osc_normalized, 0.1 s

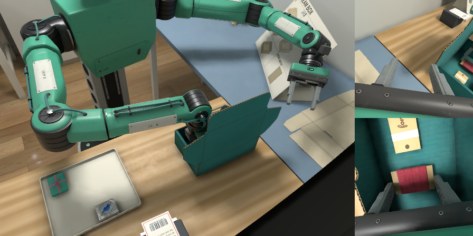R 602 36 828, 2 17 -98, 99 -15 0, 74. L 741 305 982, 48 -73 -49, -84 -54 -3, 59. Base. Camera 1005 -369 1585, -54 40 -74, 59 81 1

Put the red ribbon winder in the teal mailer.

[0.000, 0.002, -0.004, 0.000, 0.000, 0.000, -0.28, 0.000, 0.000, 0.000, 0.000, 0.000, 0.000, -0.08, 0.000, 0.000, 0.000]
